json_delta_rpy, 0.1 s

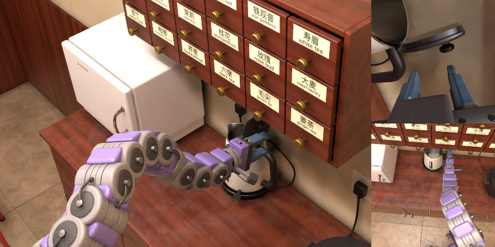R 733 -380 270, 79 -57 -22, 18 -14 97, 46. Base. Camera -553 -560 1498, 72 23 -66, 22 -97 -9

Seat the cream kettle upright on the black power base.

{"arm": {"position": {"x": -0.1, "y": 3.6, "z": -22.2}}}
